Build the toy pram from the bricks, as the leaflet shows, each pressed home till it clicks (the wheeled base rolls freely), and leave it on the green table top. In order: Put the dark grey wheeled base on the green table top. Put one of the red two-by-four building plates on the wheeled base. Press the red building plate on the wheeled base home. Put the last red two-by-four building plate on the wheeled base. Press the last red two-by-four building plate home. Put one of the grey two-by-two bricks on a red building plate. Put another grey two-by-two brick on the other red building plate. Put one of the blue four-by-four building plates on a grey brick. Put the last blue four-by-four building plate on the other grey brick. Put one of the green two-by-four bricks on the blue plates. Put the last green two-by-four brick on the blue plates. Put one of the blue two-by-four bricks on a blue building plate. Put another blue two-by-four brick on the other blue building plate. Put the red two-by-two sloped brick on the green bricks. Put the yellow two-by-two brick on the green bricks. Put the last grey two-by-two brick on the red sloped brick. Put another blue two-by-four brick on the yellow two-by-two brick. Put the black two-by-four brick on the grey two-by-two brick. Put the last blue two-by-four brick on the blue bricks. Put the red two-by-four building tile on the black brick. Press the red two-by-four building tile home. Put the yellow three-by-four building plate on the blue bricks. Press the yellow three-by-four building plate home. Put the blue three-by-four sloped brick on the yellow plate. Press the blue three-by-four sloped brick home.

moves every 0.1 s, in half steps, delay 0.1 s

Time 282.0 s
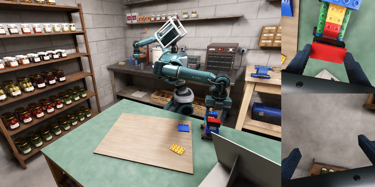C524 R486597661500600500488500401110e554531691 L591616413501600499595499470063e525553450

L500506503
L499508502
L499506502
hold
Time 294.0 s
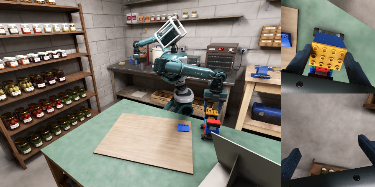C524 R486597661500600500488500401110e554531691 L598617436500600499595500470063e526550451

hold
hold
hold
L500498500
L500488500
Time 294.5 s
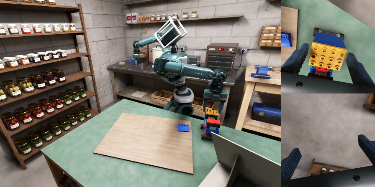C524 R486597661500600500488500401110e554531691 L598617436500600499595500470073e526550451

L500476500
L500480500
hold
hold
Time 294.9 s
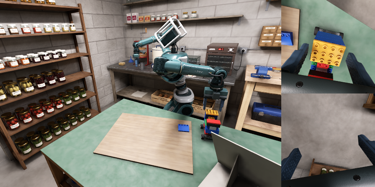C524 R486597661500600500488500401110e554531691 L598614437500600499595500470073e525550452

L500500500502500501467
L500500500
L500500500500500500500
hold
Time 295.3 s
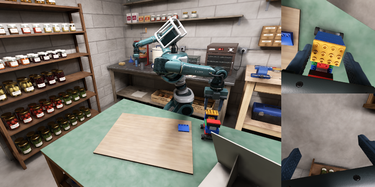C524 R486597661500600500488500401110e554531691 L598614436500600500595500470057e526550451

hold
hold
L500502500
L500508500
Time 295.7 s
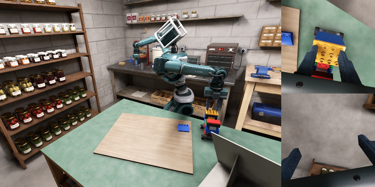C524 R486597661500600500488500401110e554531691 L598614436500600500595500470040e525550452

L500514500
L500518500
L499522502502500501500
L499532502
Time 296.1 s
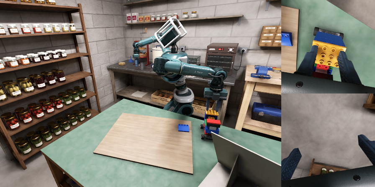C524 R486597662500600500488500401110e554531691 L598615436501600499595499470039e525550451

L497538500503500502500
L496534502
hold
L497534500
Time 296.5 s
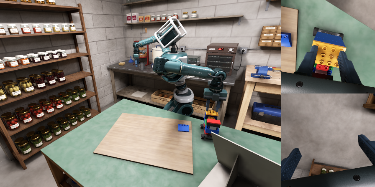C524 R486598662500600499488499401110e554531691 L598616437501600499595498470039e525550451

hold
hold
L497518500
L498502499500500503500
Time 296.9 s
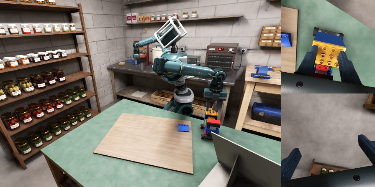C524 R486598662500600499488499401110e554531691 L598616437501600499595499470039e525550451

L498492499500500503500
L498484499
L493478499499500502500
L483478499497498500533
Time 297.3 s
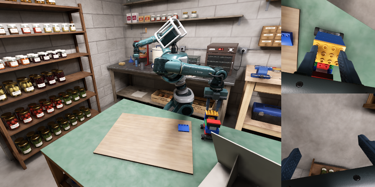C524 R486597661500600500488500401110e554531691 L598614436500600500595500470040e525550451

L467486500494496501500
L452494500490496503500
L437498499488496503500
L428498497486494504500
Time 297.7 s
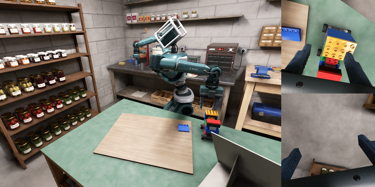C524 R486597661500600500488500401110e554531691 L590611436499600494596499472068e520547456

L423500498486494504500
L423500498485494503500
L423500498485494503500
L426508497485496506500
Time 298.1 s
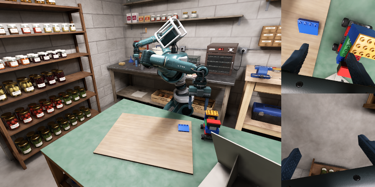C524 R486597661500600500488500401110e554531691 L575611436497599483597499476073e508542467

L431560497486496504500
L441614497489496504500
L457628499492496504500
L474606500
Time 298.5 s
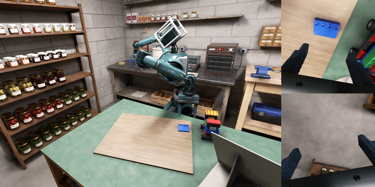C524 R486597661500600500488500401110e554531691 L561627435495597474598500479073e500543475

L489560501
L496522502
hold
hold
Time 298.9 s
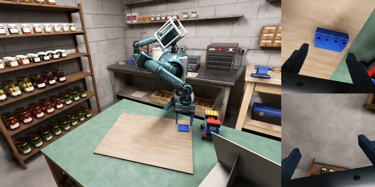C524 R486597661500600500488500401110e554531691 L559638435494596473598500480073e502545471

L501498498492498501500
L502498497483498502500
L501498498479498504500
L503498500482498504500
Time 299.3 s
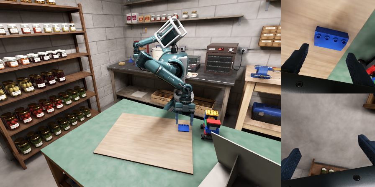C524 R486597661500600500488500401110e554531691 L559637435494594466598499481073e502545471

L503498500488498503500
hold
hold
hold
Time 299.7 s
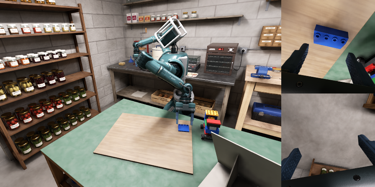C524 R486597661500600500488500401110e554531691 L560637435493591459598500482073e503545470

hold
L497508500
L497518500
L498530499
L500538500
L500532500
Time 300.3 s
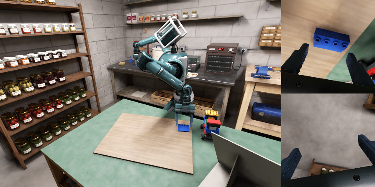C524 R486597661500600500488500401110e554531691 L559641435493591459598500482073e504547468

L500522500500500500479
L500510500
hold
hold
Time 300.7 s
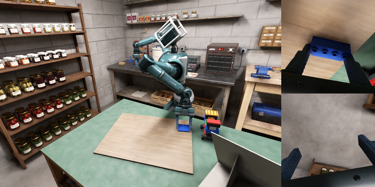C524 R486597661500600500488500401110e554531691 L559646435493591459598500482063e505549465

L500498500502500501490
L500482500500500500490
L500462500500500500500
L499432502
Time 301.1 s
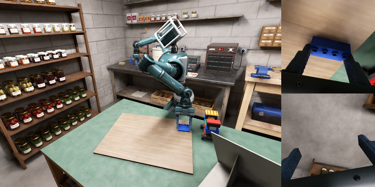C524 R486597661500600500488500401110e554531691 L559644435492591460598500482063e505548466

L502410501
L502398501
L502398501
L501406498501504498500
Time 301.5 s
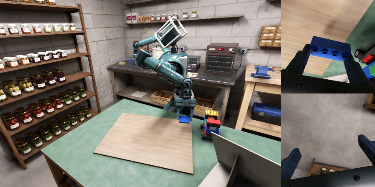C524 R486597661500600500488500401110e554531691 L559627435492591459598500482063e500541476

L504422498501510498500
L508450499500528500500
L514478498499546502500
L521496499499568502500e567470444
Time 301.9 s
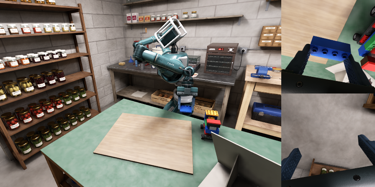C524 R486597661500600500488500401110e554531691 L560611435489591460596500473063e500536482

L526500500500584500500
L529500502498592499500
L533500503498594499500
L535500504497594500500
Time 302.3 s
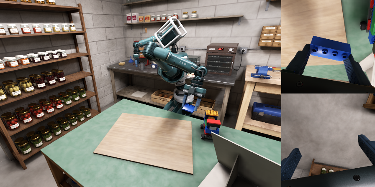C524 R486597661500600500488500401110e554531691 L565610435470591473567500426063e515532470

L535500504497594500500
L535502507498594499500
L538502507498594499500e535528462
L539500505500594500500e527532465
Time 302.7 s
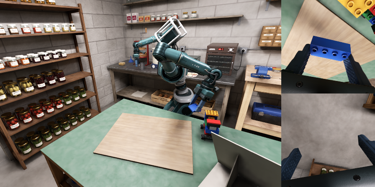C524 R486597661500600500488500401110e554531691 L572611436460592497505499400063e528533460

L540500504500594500500e524524476
L542500505498594499500e512528479
L543500506497594500500e504528482
L543502503500594500500e498524486
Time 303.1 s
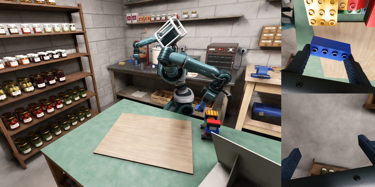C524 R486597661500600500488500401110e554531691 L581610438468592524441500419063e533539454

L546502500500594500500e492522491
L548500500498594499500e488510499
L547500499500592500500
L541500497500584500500
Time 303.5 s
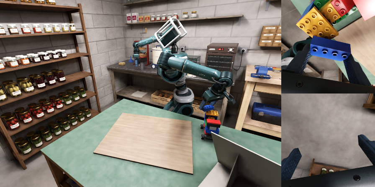C524 R486597661500600500488500401110e554531691 L590611438491592539403501474063e532543452

L535502497500572500500
L524508499500550500500
L514512498500528500500
L507510498500512500500
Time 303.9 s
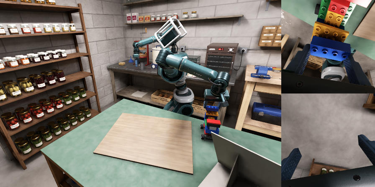C524 R486597661500600500488500401110e554531691 L598611437511591539403501525063e530541454

hold
L500502500
hold
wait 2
L498502496498502499500
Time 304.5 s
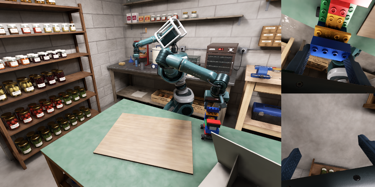C524 R486597661500600500488500401110e554531691 L599613437514591539405501530063e530541454

L496504492
L496504489498500499500
L497506490
L499506494
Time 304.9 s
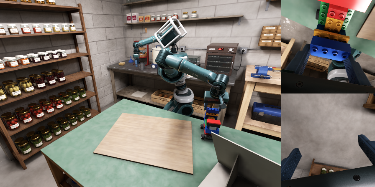C524 R486597661500600500488500401110e554531691 L598613435515591538405502531063e530541454

L500506497
L501506498
L501506498
hold
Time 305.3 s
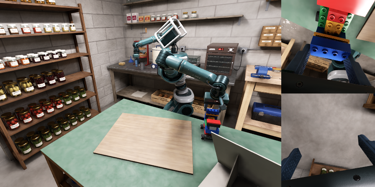C524 R486597661500600500488500401110e554531691 L598614435515591538405503531063e530542454

L500504500
hold
hold
hold
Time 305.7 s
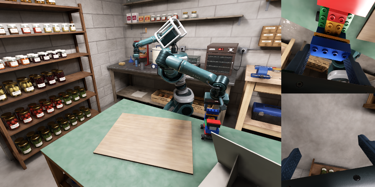C524 R486597661500600500488500401110e554531691 L598615435515591538405503531063e530542454

hold
L500502500
L500500500500500500510
hold
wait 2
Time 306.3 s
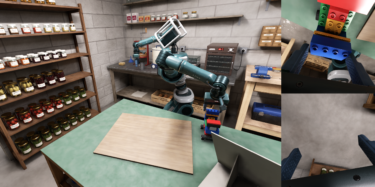C524 R486597661500600500488500401110e554531691 L598615435515591538405503531073e530542454

L500498500497500500500
L500496503485500506500e495486509
L500492503471500511500e492482514
L501488506463500514500e495472519
